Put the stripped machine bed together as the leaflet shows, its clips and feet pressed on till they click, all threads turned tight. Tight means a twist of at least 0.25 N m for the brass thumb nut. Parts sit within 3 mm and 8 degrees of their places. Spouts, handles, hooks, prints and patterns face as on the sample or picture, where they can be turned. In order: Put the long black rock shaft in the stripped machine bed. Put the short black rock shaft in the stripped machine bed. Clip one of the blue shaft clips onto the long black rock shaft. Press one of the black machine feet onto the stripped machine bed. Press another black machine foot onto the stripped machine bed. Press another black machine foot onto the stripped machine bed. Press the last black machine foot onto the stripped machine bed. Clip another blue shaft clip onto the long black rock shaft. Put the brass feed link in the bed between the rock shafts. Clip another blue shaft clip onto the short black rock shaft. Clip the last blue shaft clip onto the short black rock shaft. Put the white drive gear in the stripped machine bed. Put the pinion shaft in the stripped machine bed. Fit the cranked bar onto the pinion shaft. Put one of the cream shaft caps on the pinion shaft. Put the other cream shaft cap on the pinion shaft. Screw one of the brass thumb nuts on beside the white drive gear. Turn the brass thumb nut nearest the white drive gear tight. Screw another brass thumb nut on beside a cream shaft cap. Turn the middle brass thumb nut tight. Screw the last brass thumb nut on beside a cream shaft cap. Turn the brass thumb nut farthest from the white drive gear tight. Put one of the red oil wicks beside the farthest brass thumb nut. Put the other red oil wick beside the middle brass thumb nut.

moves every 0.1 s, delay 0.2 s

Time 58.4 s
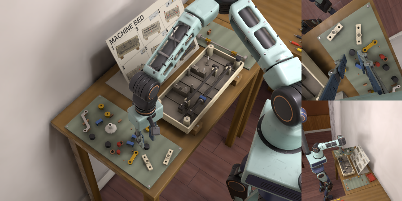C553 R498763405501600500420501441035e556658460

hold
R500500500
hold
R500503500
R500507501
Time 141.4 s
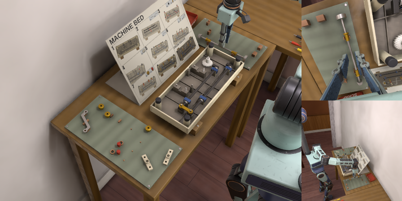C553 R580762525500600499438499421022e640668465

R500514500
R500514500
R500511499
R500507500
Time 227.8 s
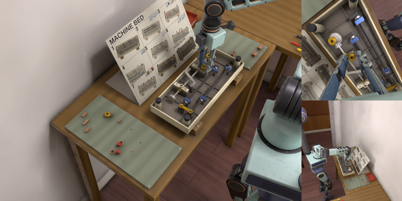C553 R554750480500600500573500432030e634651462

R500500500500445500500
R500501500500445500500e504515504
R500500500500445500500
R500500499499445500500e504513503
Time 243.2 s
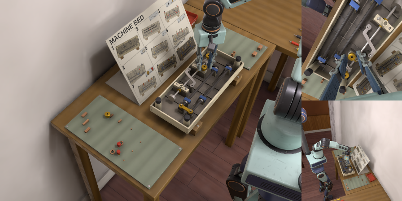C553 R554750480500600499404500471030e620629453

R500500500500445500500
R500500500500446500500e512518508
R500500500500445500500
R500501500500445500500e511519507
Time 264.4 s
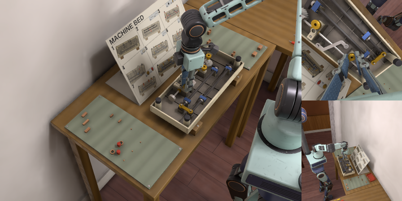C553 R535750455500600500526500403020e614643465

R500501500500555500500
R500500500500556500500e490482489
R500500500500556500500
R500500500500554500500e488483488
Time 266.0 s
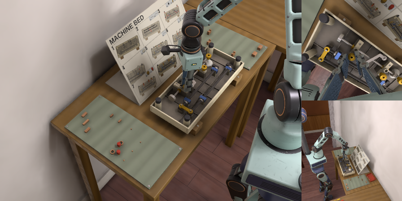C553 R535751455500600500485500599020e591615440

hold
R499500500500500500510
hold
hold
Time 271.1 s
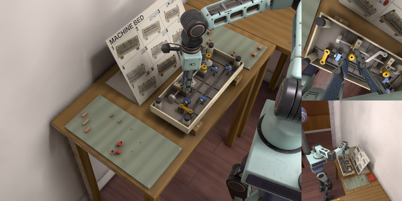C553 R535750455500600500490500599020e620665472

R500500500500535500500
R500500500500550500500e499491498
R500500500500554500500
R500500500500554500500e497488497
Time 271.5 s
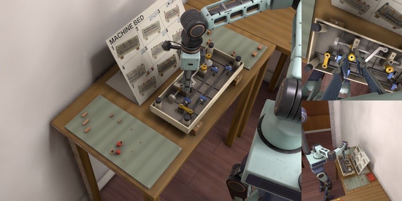C553 R535750455500600500515500599020e620663472

R500500500500555500500
R500500500500555500500e497487496
R500500500500556500500
R500500500500555500500e497488496
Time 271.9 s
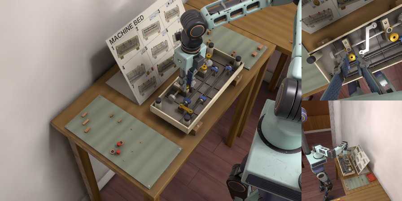C553 R535750455500600500588500547020e618657470

R500500500500555500500
R500500500500555500500e496486495
R500500500500555500500
R500500500500556500500e495483493
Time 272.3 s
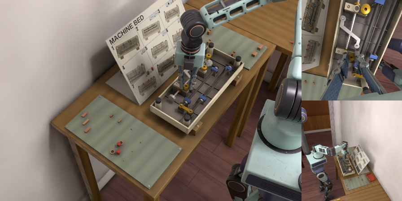C553 R535750455500600500594500467020e616650468

R500500500500556500500
R500499500500555500500e494483492
R500499500500555500500
R500499500500555500500e493483491
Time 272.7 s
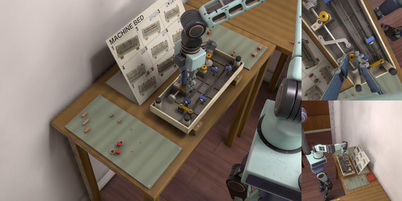C553 R535750455500600500538500407020e614643464

R500499500500555500500
R500499500500554500500e491482490
R500499500500554500500
R500499500500556500500e489481487
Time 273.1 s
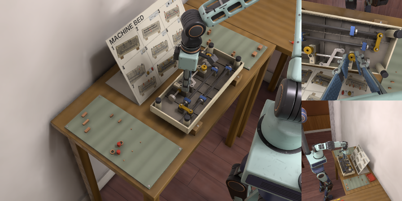C553 R535750455500600500457500410020e610635460

R500499500500555500500
R500499500500554500500e488482486
R500499500500555500500e488483486
R500499500500556500500
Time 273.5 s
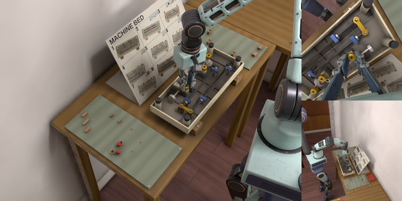C553 R535750455500600499408500462020e606629455

R499499500500554500500e485483484
R499499500501555500500e486485484
R499499500501555500500
R499499500500555500500e484486483
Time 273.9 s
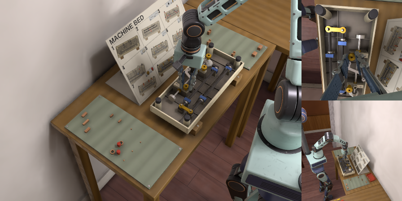C553 R535750455500600499410500543020e600621449

R500499500500554500500
R499498500500543500500e481486481
R499498500500520500500
hold
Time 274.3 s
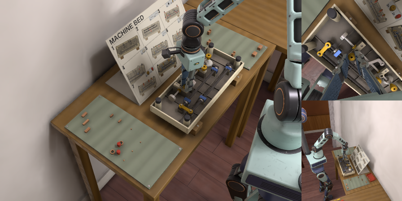C553 R535750455500600499479501598020e590614439

R499498500500500500500
hold
hold
R499498500500499500510
hold
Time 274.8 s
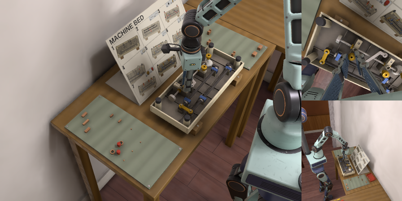C553 R535751455500600499489501599020e590614439

hold
R501500500
R501501500500488500500e499499498
R501501500500465500500
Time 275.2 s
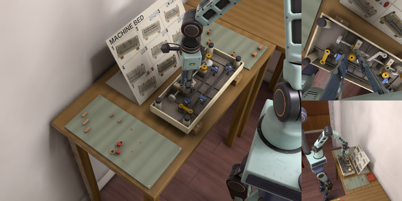C553 R535750455500600499489501599030e590614439

R500500500501449500500
R500500500500446500500e514509514
R500500500500445499500
R500500500500445500500e516513517
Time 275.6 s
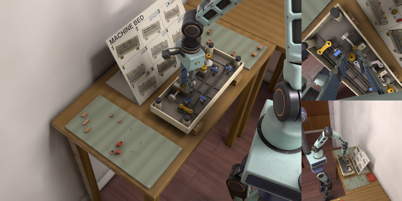C553 R535750455500600500447500585030e591614440

R500500500500446500500
R501501500500445500500e517516517
R500501500500444500500
R500500500500444500500e517518517
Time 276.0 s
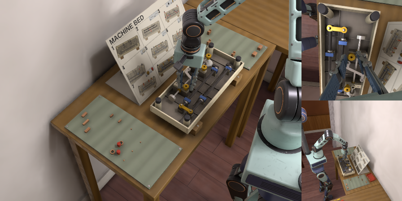C553 R535750455500600500400500508030e600621449

R500500500500446500500
R500500500500445500500e514519515
R500500500500445500500e513520515
R500500500500445500500e512520514
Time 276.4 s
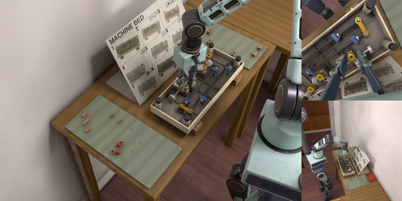C553 R535750455500600500421499439030e605627454

R500501500500445500500e509519512
R500501500501445500500e509519511
R500500500501445500500
R500500500500445500500e508519510
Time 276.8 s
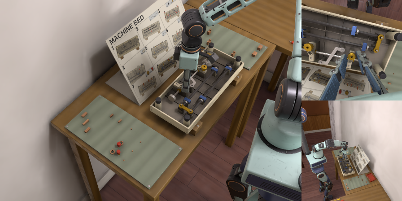C553 R535750455500600499492499400030e610635460

R500500500500445499500
R500500500500446499500e506518509
R500500499500446500500
R501501500500445500500e507517507
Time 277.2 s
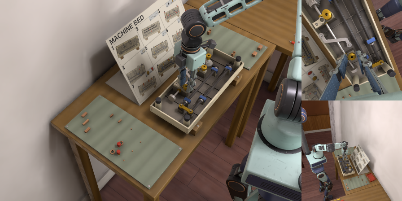C553 R535750456500600500576500435030e615645465

R501501500500444500500
R500500500500444500500e505517507
R499500500500445500500
R500500500500445500500e503515505
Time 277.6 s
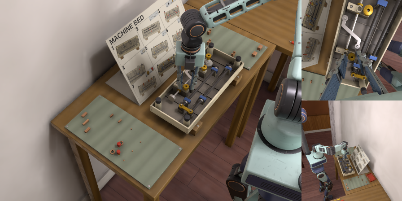C553 R535750455500600499599500513030e617653468

R500500499500445500500
R500500500500444500500e503514504
R500501500500445500500e504520506
R500501500500445500500e504523506
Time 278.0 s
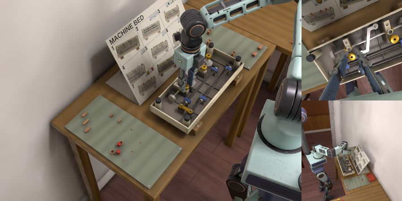C553 R535750455500600499565501576030e618657470

R500500500500458500500
R500500500500479500500
hold
R500500500
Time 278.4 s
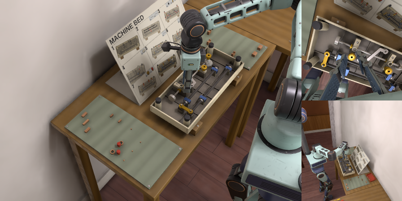C553 R535750455500600499491501600030e619665472

hold
R500500500500500500470
hold
R500500500
hold
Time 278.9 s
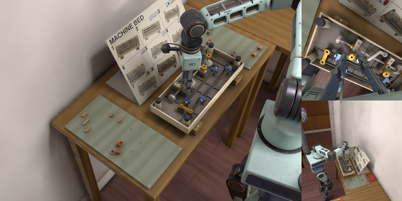C553 R535750455500600500490500599028e619665472

hold
hold
hold
hold
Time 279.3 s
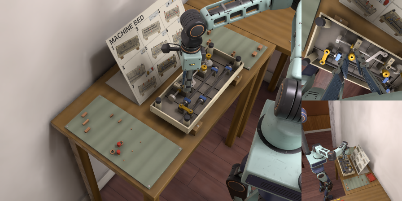C553 R535750455500600500490500600020e619665472

R500500500500513500500e500500500
R500500500500535500500
R500500500500550500500e499490498
R500500500500554500500
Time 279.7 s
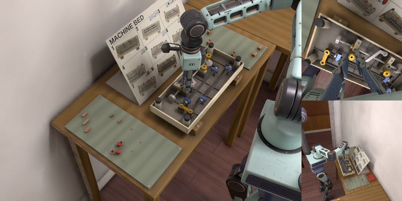C553 R535750455500600500505500600020e619663472

R500500500500555500500e498488497
R500500500500554500500
R500499500500556500500e498488496
R500499500500555500500
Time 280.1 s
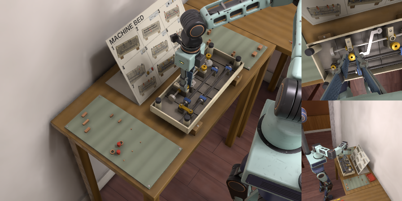C553 R535750455500600499576500565020e618658470

R500499500500555500500e497486495
R500499500500556500500
R500499500500555500500e496485495
R500499500500555500500
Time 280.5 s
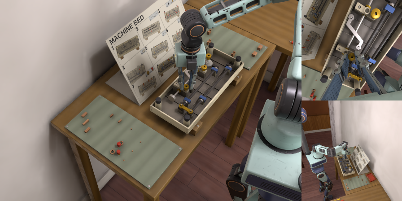C553 R535750455500600499599500486020e617652468

R500499500500555500500e494483493
R500499500500555500500e495485493
R500499500500555500500
R500499500500554500500e493483492
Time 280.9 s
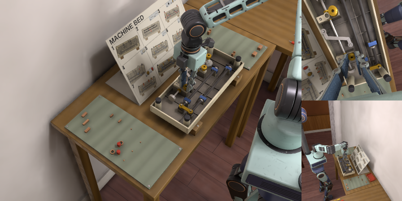C553 R535750455500600499556500417020e615645465

R500499500500555500500
R500499500500555500500e491482490
R500499500500555500500
R500499500500555500500e490482488
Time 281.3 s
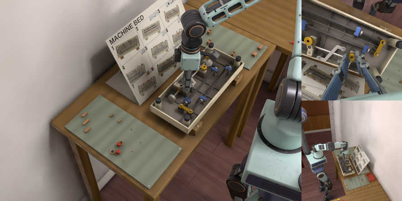C553 R535750455500600500477500403020e611637461

R500499500500556500500
R500499500500555500500e489482487
R500498500500555500500
R500498500500554500500e487482486
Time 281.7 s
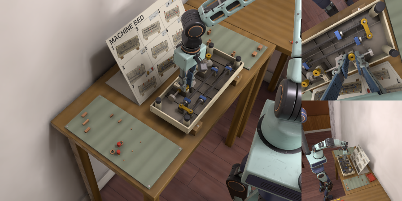C553 R535750455500600500412500453020e606629456

R500498500500555500500
R500498500500554500500e486484484
R499498500501554500500
R499498500501554500500e485485483
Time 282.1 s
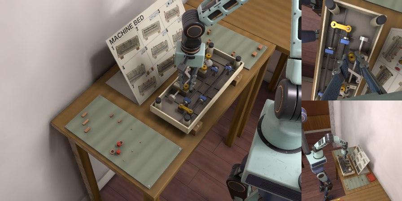C553 R535751455500600499403500524020e601623451

R499498500500556500500
R500498500500556500500
R499498500500543500500e482486480
R499498500501520500500
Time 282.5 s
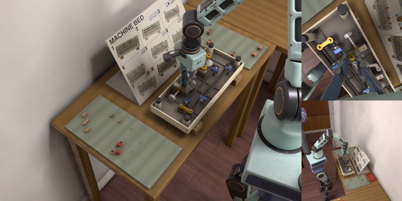C553 R535751455500600499462501592020e593616442

hold
R499498500500500500500
hold
hold
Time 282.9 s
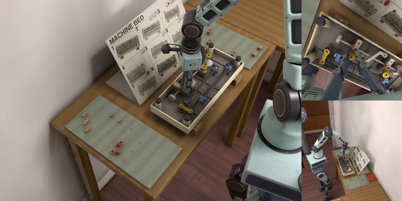C553 R535751455500600499490501599020e590614439

R499498500500499500510
hold
hold
hold
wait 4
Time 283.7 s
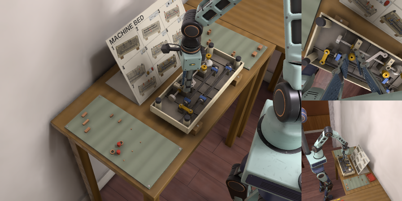C553 R535750455500600499489501599025e590614439

R501500500500487500500e499499499
R501500500500465500500
R500501500500450500500
R501501500500446500500e514509514
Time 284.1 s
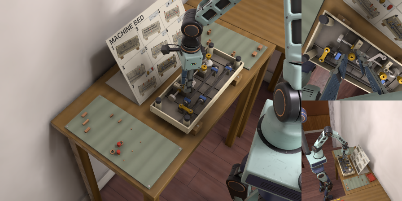C553 R535750455500600500465500594030e590614439

R500500500500445500500
R500500500500445500500e517513516
R500500500500446500500
R501500500500445500500e517516517
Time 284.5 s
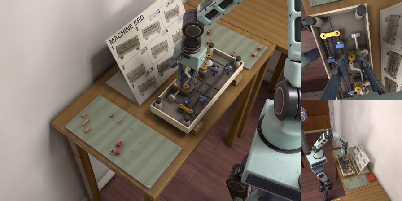C553 R535750455500600499407500538030e596618445

R500501500500445500500
R500501500500444500500e515518517
R500500500500445500500e515518516
R500500500500446500500e514519515
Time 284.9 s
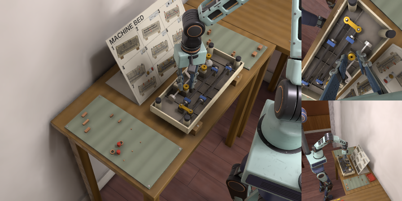C553 R535750455500600499410500456030e603625453

R500501500501446500500
R500501500501445500500e512519513
R500500499500446499500
R500500500500446499500e509519512
